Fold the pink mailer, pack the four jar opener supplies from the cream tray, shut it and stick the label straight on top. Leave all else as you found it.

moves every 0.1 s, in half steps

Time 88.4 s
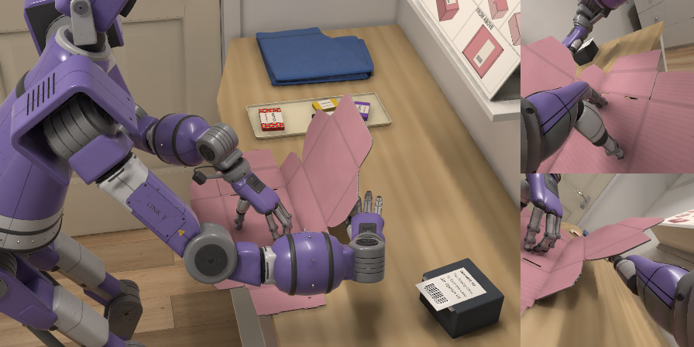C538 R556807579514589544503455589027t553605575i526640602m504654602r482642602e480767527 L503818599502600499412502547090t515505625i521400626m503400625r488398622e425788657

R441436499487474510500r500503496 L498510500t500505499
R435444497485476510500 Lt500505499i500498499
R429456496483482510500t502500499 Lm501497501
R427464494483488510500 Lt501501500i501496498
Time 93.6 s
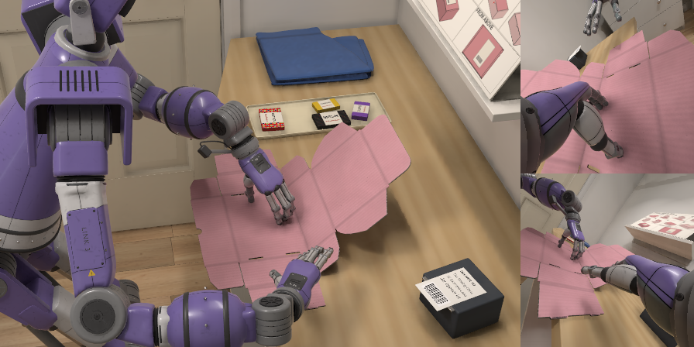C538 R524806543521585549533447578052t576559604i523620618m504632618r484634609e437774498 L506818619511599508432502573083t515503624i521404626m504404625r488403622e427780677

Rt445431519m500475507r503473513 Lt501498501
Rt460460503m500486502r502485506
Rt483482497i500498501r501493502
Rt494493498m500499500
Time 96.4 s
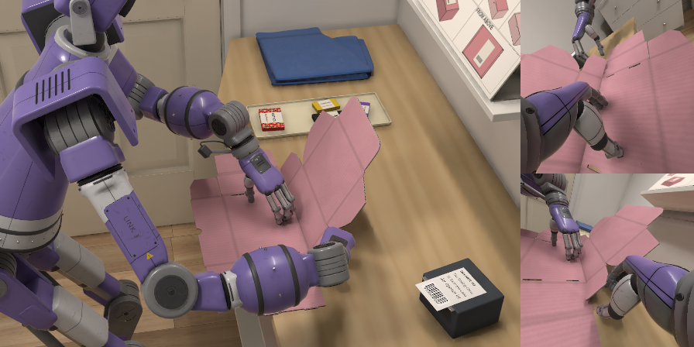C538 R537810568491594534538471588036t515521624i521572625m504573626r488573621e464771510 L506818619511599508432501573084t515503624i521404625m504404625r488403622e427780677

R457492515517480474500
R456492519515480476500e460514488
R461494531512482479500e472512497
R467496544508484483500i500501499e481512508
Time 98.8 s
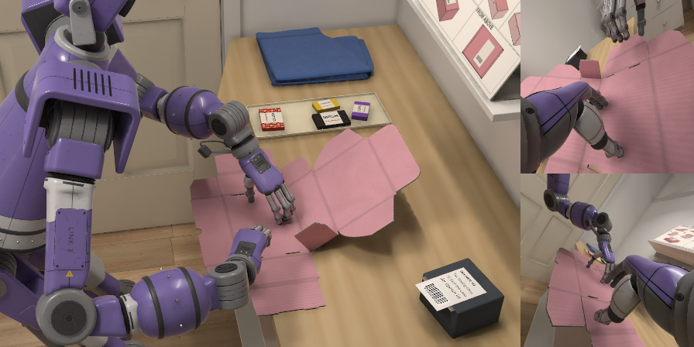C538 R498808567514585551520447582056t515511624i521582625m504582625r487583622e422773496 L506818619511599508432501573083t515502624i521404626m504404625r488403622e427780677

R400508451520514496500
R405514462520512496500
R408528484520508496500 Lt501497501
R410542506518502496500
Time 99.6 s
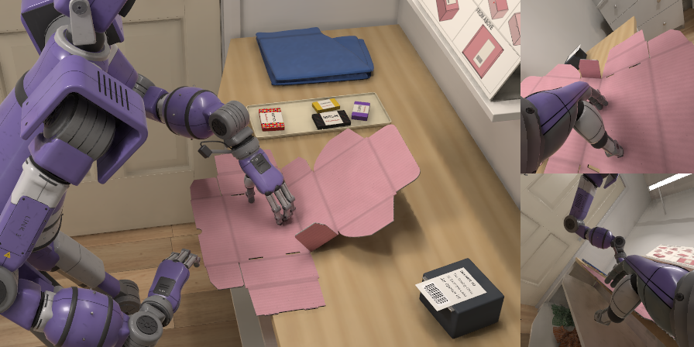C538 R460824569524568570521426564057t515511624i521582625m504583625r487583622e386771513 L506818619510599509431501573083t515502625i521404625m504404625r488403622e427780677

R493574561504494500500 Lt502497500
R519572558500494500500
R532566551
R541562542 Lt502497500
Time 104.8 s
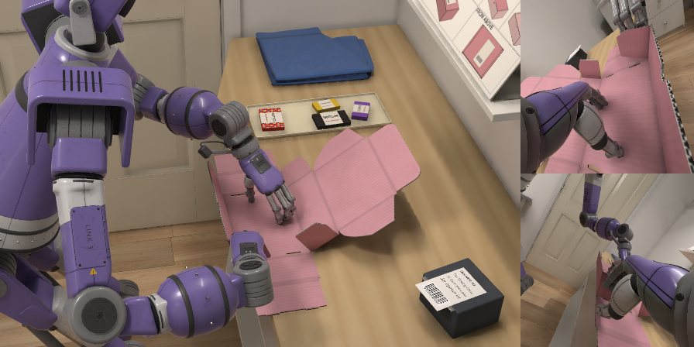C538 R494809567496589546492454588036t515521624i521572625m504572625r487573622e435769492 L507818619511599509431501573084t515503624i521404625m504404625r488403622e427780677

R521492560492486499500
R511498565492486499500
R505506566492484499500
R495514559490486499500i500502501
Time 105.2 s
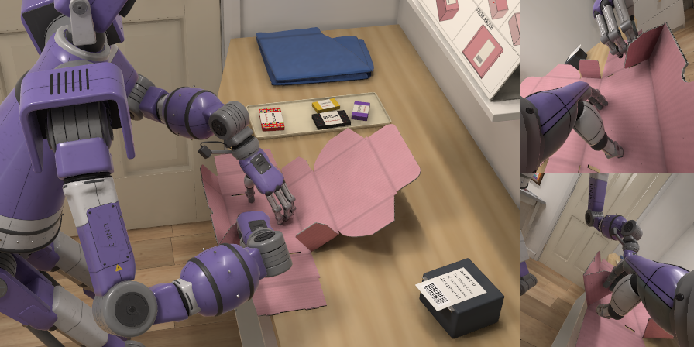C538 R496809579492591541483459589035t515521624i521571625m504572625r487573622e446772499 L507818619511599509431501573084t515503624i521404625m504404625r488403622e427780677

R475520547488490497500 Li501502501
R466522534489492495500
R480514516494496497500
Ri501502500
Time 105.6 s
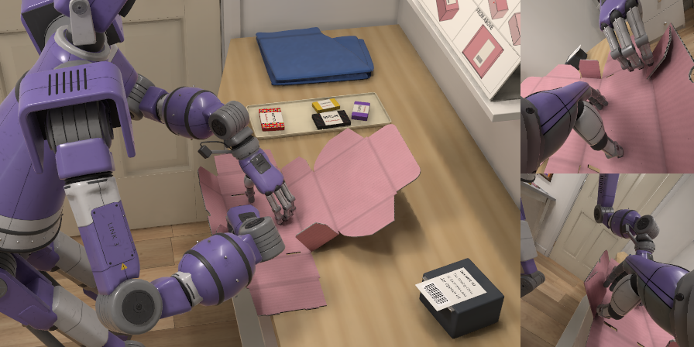C538 R491813586492594533477466591036t515521624i521572626m504573625r487573622e448774502 L507818619511599509431501573084t515503624i521404625m504404625r488403622e427780677

hold
R500500500 Lt499496501
R507496487502504502500t500495500i500505500m500505500r500504500
R527488455508514503500t500492500i500510500m500508500r500507500 Li501502501
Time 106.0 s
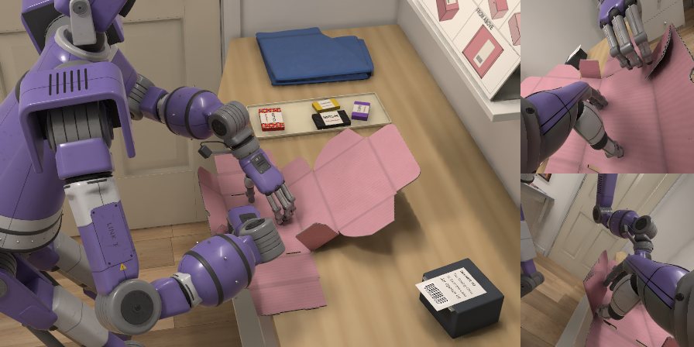C538 R492812584492593535479464591042t515519624i521577626m504576625r487576622e447774502 L507818619511599509431501573083t515502624i521404625m504404625r488403622e427780677

R536484427512522503500t500496500i500505500m500503500r500503500
R525488421512528501500t500493500i500508500m500506500r500506500
R508494425512530501500t500490500i500509500m500510500r500510500
R490500429510532501500t500487500i500510500m500513500r500513500 L496520502
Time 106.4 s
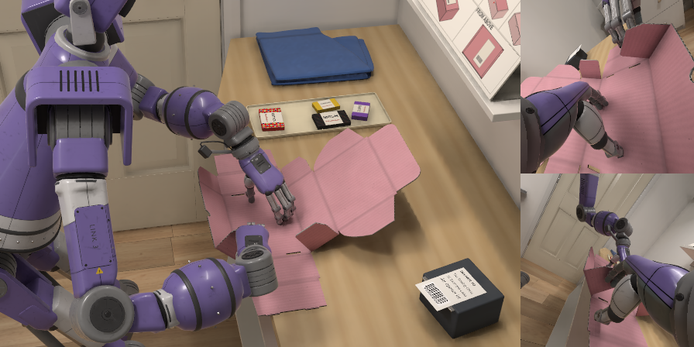C538 R496809567500590544499456590063t515509624i521588626m504586625r487586622e438769493 L507818619511599509431501573083t515502625i521404626m504404625r488403622e427780677

R482506432510534499500
R481510436510532499500
R482514446512532497500r500502500 Li501502500
R482524462513532494500t500499500
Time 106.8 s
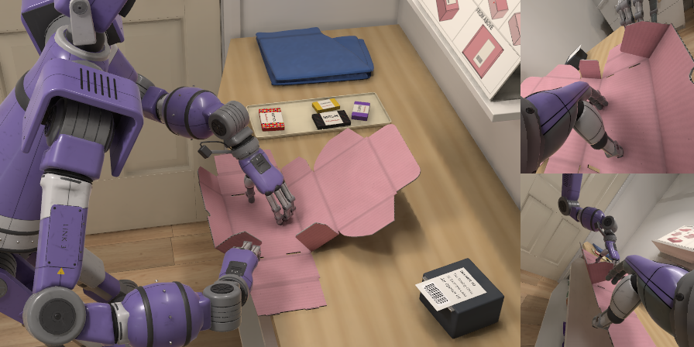C538 R493811555513585550519448583075t515502624i521592626m504592625r487593622e419766489 L507818619511599509431501573083t515502625i521404626m504404625r488403622e427780677

R481532474513530492500
R482536482515530490500
R480538486515530490500
R481540488515530490500
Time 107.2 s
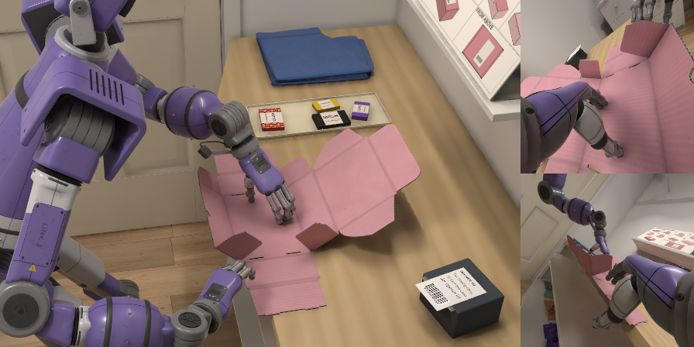C538 R489818551531578555532438571076t515501624i521592626m504592625r487593622e403770499 L507818619511599509431501573083t515502625i521404625m504404625r488403622e427780677

R481540488515530490500
R481540490515530490500
R483538490513530490500 Lt500496500
R483538488513530490500
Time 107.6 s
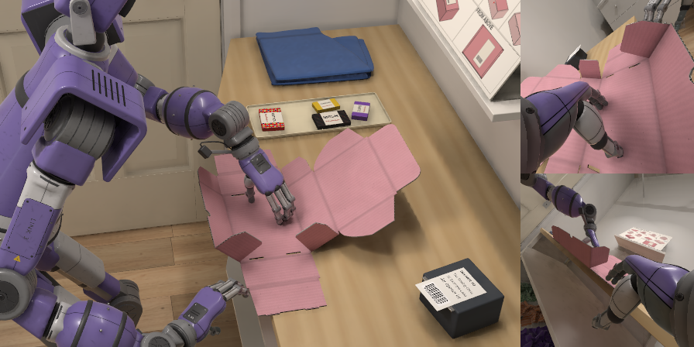C538 R486825548547570554541429557076t515501624i521592626m504592625r487593622e392776514 L507818619511599509431501573083t515502624i521404625m504404625r488403622e427780677

R483538490515530490500
R483538490515530490500
R487538491513528490500
R500538496511522493500e513518541 Li502503501
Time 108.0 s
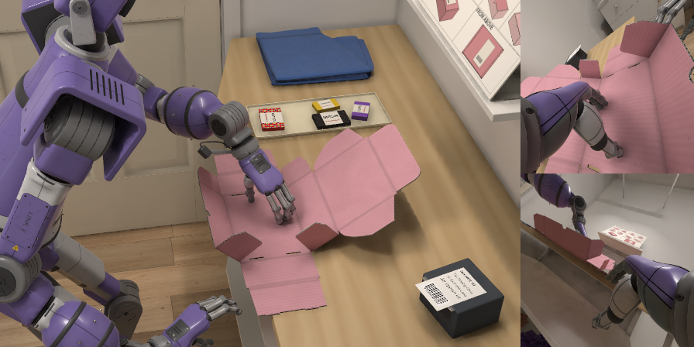C538 R482833546563560549546420539076t515501624i521592626m504592625r487593622e389779529 L506818619511599509431501573083t515502624i521404625m504404625r488403622e427780677

R518536502509518495500e527520527
R543532507504510498500
R549526508
R531514505 Lt500496501
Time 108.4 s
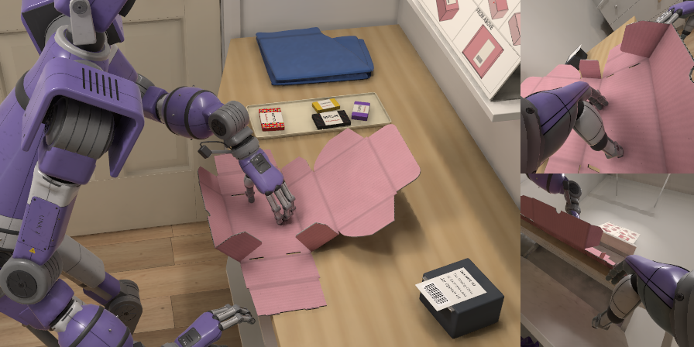C538 R490839547569556546546417531076t515501624i521592626m504592625r487593622e398784533 L507818619511599509431501573083t515502624i521404626m504404625r488403622e427780677

hold
Li501503500
hold
hold
R523496505
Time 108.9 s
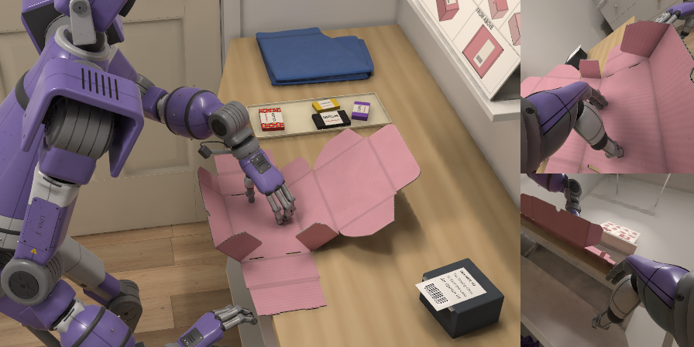C538 R490840547569556546546417532076t515501624i521592626m504592625r487593622e398785533 L507818619511599509431501573084t515503624i521404625m504404625r488403622e427780677

R539486510t500501500r500499500
R531462507
R512440503t500502500i500498500m500498500r500498500
R502430504500498500500t500505500e460480484
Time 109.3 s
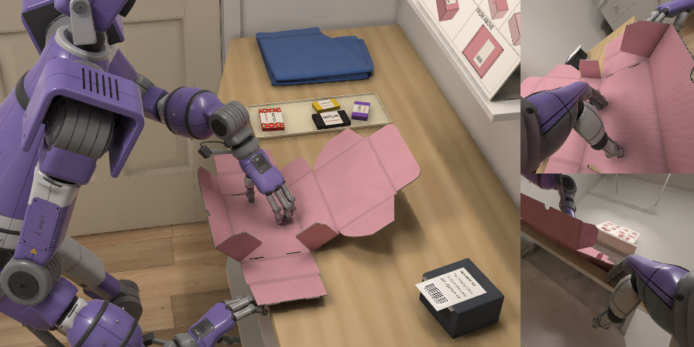C538 R496832548568556546547417532074t515502624i521591626m504591625r487592622e397784532 L507818619511599509431501573084t515503624i521404625m504404625r488403622e427780677

R503428506500496500500t501513500i499493500m500496500r500496500e465478476 Li501504501
R503426510500490500500t501525499i499486500m500493500
R504426516500484502500t501527497i499484499m500491499r500495500
R504434520496478504500t499493500i500501500m499500500
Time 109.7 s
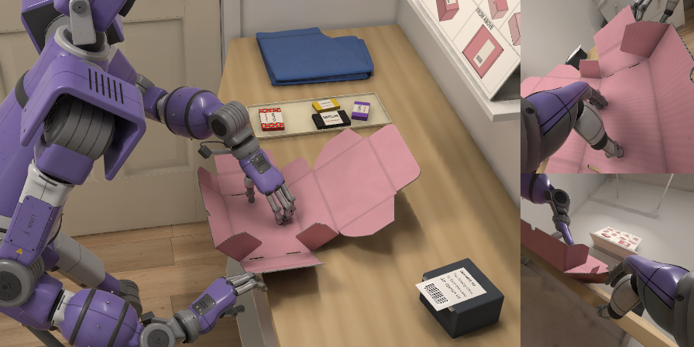C538 R496817550564557551545418536039t516526624i520577625m504581625r487587622e391779525 L507818619511599509431501573083t515503624i521404625m504404625r488403622e427780677

R507438523493470507500t499486501i501504500m499500501r500495500
R507440527491466509500t499485501i501505500m500502501r500497500e529472404
R507444527489466511500t500497500i501500500m500498500r500496500
R505456526487466510500i500501500
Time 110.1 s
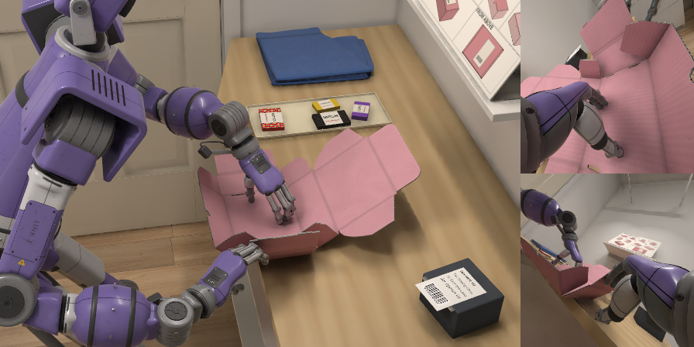C538 R496805555550564559541423549054t515512625i521580625m504582626r487583622e397773507 L507818619511599509431501573084t515503624i521404625m504404625r488403622e427780677

R507464525483468508500t500503500i500499500m500497500r500498500
R509470527481468508500t501506500i500497500m500499500r500498500 Lt500495501
R511470529481468510500t501513498i500493499m500497499r500496500
R509472527483470510500t502523495i500488498m500493498r500497500
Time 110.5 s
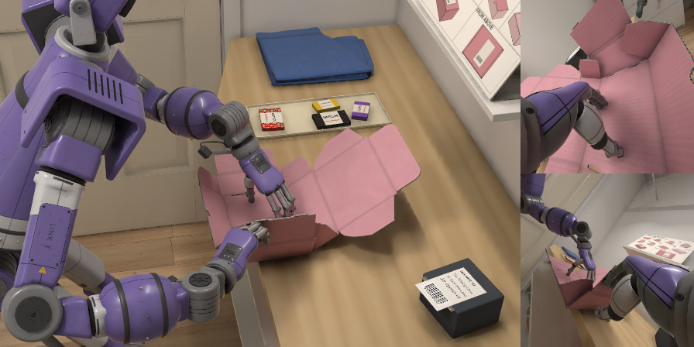C538 R497797562528576559530434569043t515519624i521575625m504579625r487579622e411766491 L507818619511599509431501573083t515502624i521404625m504404625r488403622e427780677

R509472529481470508500t501521495i500488498m500492499r500497500
R508476533479470506500t499492502i500505501m500499501
R508480535479470506500t498485504i500508502m500501502r500497500
R506482538476470505500 Li502504501
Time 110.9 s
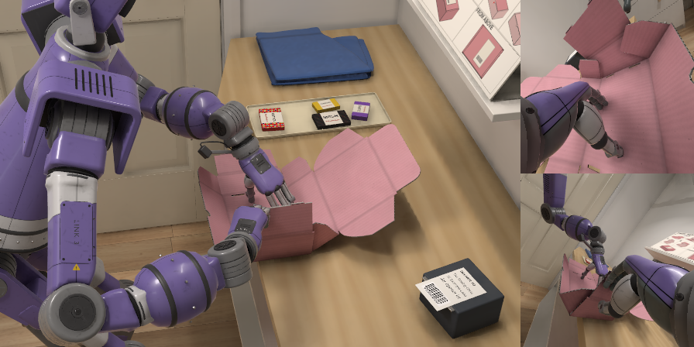C538 R498793568511585551516448584034t515524624i521572625m504574625r487576622e431759483 L507818619511599509431501573083t515502625i521404625m504404625r488403622e427780677

R507484540476472503500t500497500i500501500m500498500r500497500
R507486542476472503500
R505488544476472503500t500504500i500498500m500497500r500497500
R504494554476474501500t500505500m500499500r500497500
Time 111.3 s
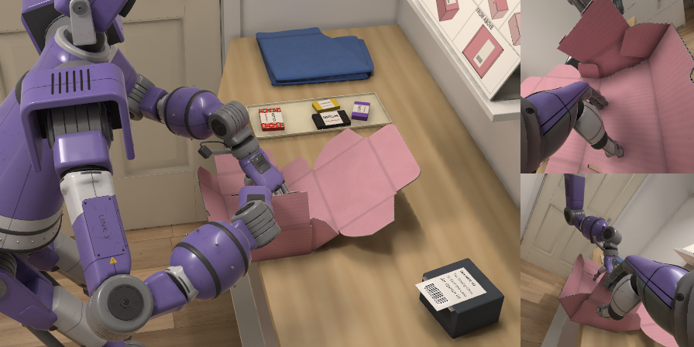C538 R498790576500593536498464593035t515522624i521572625m504571625r487573622e449758486 L507818619511599509431501573083t515502625i521404625m504404625r488403622e427780677

R501502564476476499500t501514497i500493499m500497499r500495500 Li501504501
R498512571478484499500t502525493i500486497m500494498
R495516563480494498500t503526491i500484496m500492498r500496500
R499500506492504499500t503523490i499485495m500492498
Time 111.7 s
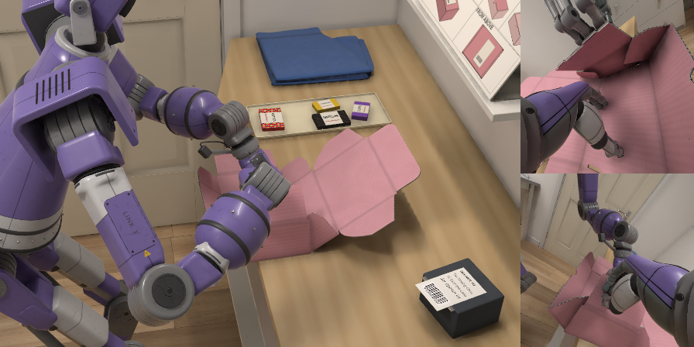C538 R497792589497598519487481597000t517546618i521558622m504563623r487568622e463764499 L507818619511599509431501573083t515502625i521404626m504404625r488403622e427780677

R504478447504512500500t501511495i499492497m500495499
R507472419510514501500t498479507i500508503m500506503 Lt500496500
R509474416510516501500m500509504
R509484418506516501500t499482506m500509504 Li501504500
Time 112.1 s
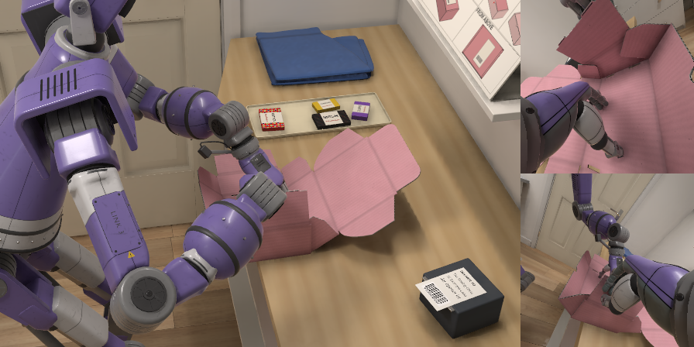C538 R499787576499597524496476597014t515535622i521563625m504564625r487566622e455755486 L507818619511599509431501573083t515503624i521404626m504404625r488403622e427780677

R509494420500514500500m500505502
R512494432498514500500m501500500
R518486448494516501500t500498500i500501500m500499499r500501500
R526470483486520502500
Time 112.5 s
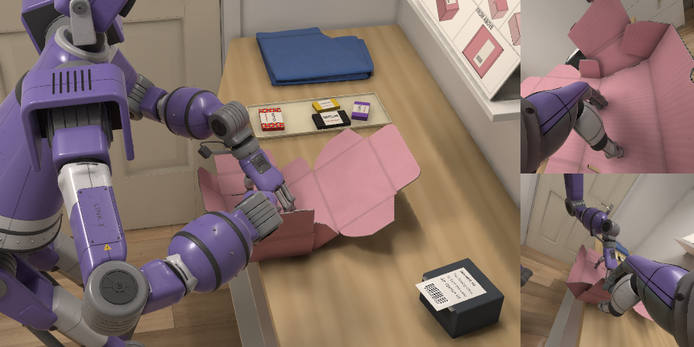C538 R501784561502597523508477597023t515528624i521566625m504567626r487566622e448743477 L507818619511599509431501573084t515503624i521404625m504404625r488403622e427780677

R532456513482520502500t500499500
R524466517488514501500
R509488509
R500500502 Lt500495501i501505501
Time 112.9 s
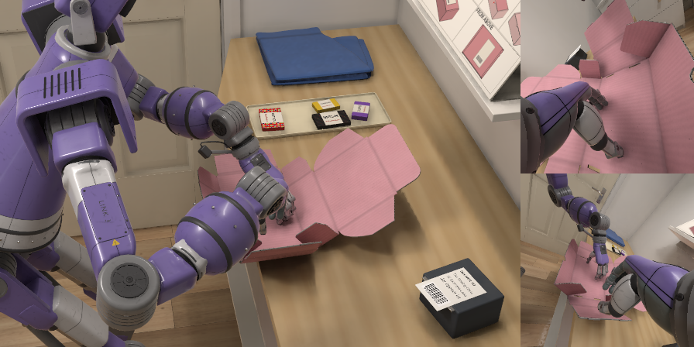C538 R505778563503599514518486597024t515527624i521566625m504567625r487567622e453742478 L507818619511599509431501573084t515503624i521404625m504404625r488403622e427780677

hold
R503504508498500500500t500497500i500503500m500503500r500503500
R505514542494506499500t500491500i500509500m500508500r500509500
R507524580489512495500t500486500i500514500m500513500r500512500
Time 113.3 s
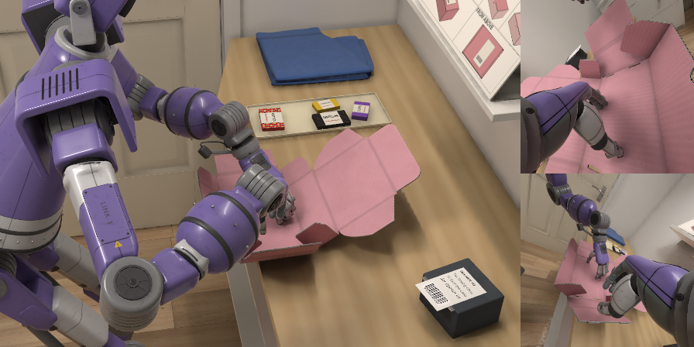C538 R506779564503599513518487597028t515526624i521568625m504569625r487569622e455745481 L507818619511599509431501573084t515503624i521404625m504404625r488403622e427780677

R509526600485514492500t500484500i500516500m500516500r500513500
R510526604485514490500t500484500i500516500m500516500r500515500 L496514502t501494501i501507501m500503500r500503500
R509528598487514491500i500510500r500512500 L496484504t500490500i500510500m500508500r500508500
R506534590489514491500 L493454511500500502500t500487500i500514500m500512500r500512500
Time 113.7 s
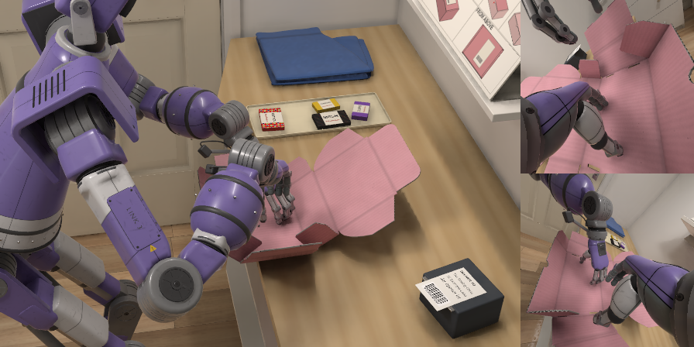C538 R508786586510600501529496596070t515505624i521590625m504590626r487589622e468761499 L506817619510599509431500573074t515498625i521409626m504408625r488407622e427780677

R502548574491510493500 L488444536494498499500t500490500i500511500m500512500r500512500
R499564559493506495500 L475462563488498499500t500489500i500512500m500512500r500512500
R497580543498504498500 L466480588484498500500t500490500i500510500m500511500r500512500
R495586531 L463492599482498498500t500492500i500505500m500505500r500505500
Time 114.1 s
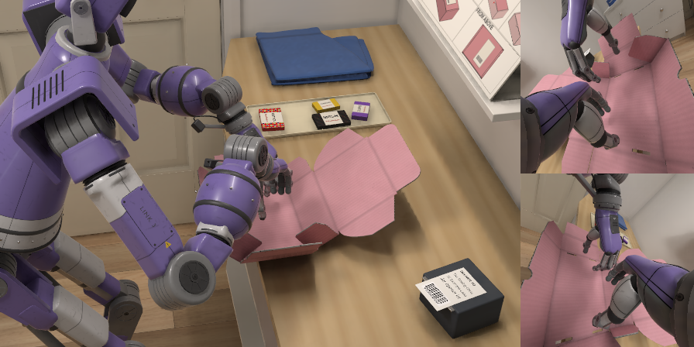C538 R508796599513599495534500594073t515503624i521590625m504591626r487591622e469770513 L503808629511599504431505572048t515485625i521423625m504422625r488421622e420774689

R494588521 L463496603482498498500t500498500i500503500m500504500r500504500
R495582513 L467494598482498500500t500501500i499500500m500501500
R497566506 L482496593483496506500t501487498i500508499m500505499
R498550500 L502500586481494512500t500498500i500501500m500501500
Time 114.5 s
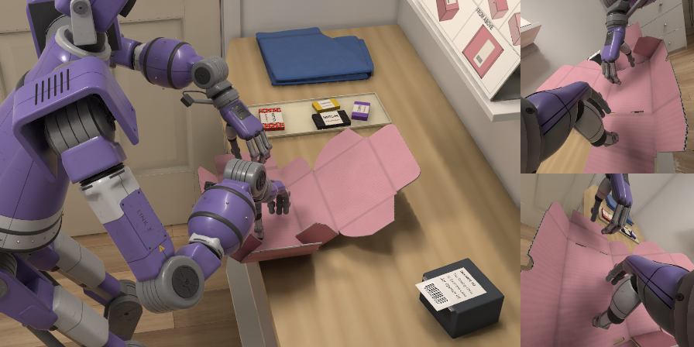C538 R507815603513599495534500594073t515503624i521590625m504591626r487591622e464775515 L495807652511599489429515569036t515479624i521428625m504428625r488427622e407760703

R500538500 L529504575482492520500t500492498i500504499m500502499
R502528500 L546504565481492526500t499505500i500497500m500498500
R500526496 L555506558481492530500
R499526494496500500500i501503500 L560510554483492528500t500505501i500497501
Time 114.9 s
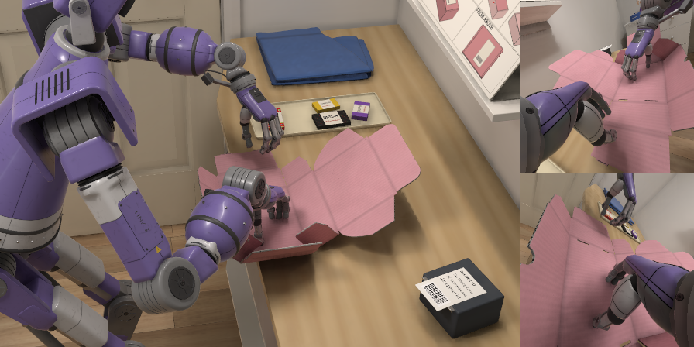C538 R507818604514599497534498594073t514502624i520588625m504591626r487591622e462776515 L501807665497597477424513563032t515476623i521430625m504428625r488427622e416759704

Ri501504500 L567514543487494524500
Rt501502501 L574520530492496515500
Ri501505500 L580528513495498509500
Ri501505500 L579534501
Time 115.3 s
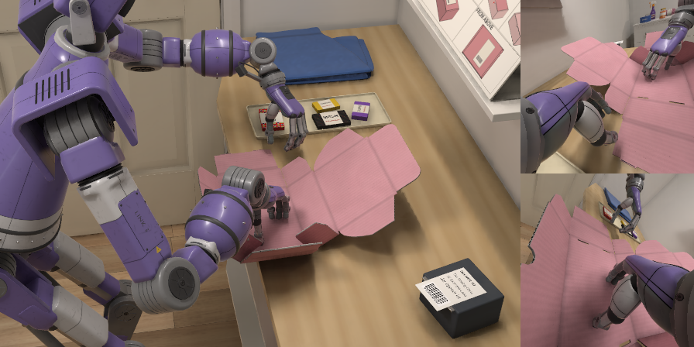C538 R507818604514599496534499594073t514502624i520588625m504591626r487591622e462776516 L517811672483593467420507560037t515479624i521427626m504427625r488427622e436762696

Rt501503500i501506500 L558532483
L533526468
Rt501503500i502507500 L506516465504500498500
L488504469501500494500
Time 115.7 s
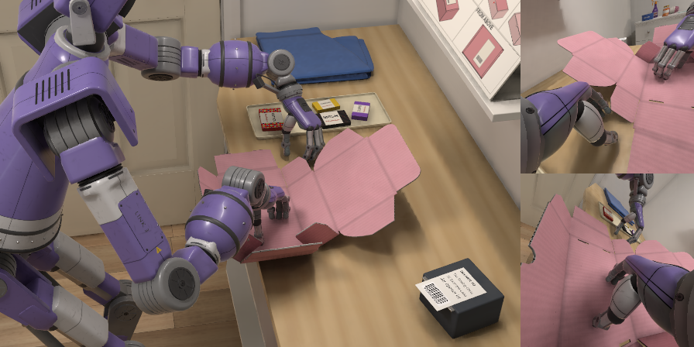C538 R507818603514599496534498594073t515502624i521589625m504591626r487591622e462776515 L525816667483593467420507560037t515479624i521427626m504427625r488427622e444763690

L482492480496502484500
Rt501503501i501507500 L481482488495504474500
L477480491496508468500
R500526496i501508500 L475484489496512466500e443510514
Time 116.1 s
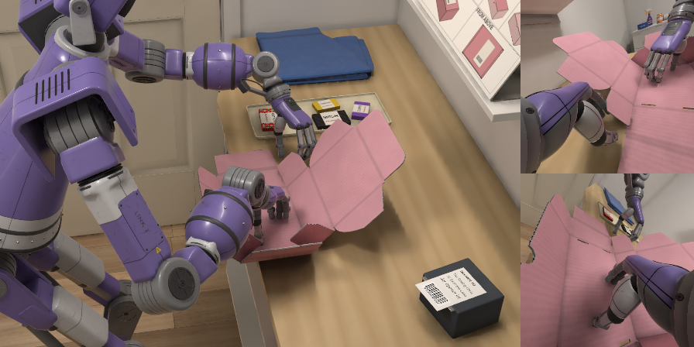C538 R507818603514599497534498594072t515503624i521589626m504591626r487591622e462776515 L521813663498594466424521562037t515479624i521428626m504427625r488427622e433766693

L474486483496516468500
Ri502509499 L473488473497518470500
L470488469495520470500
L472490465495520472500i501499499
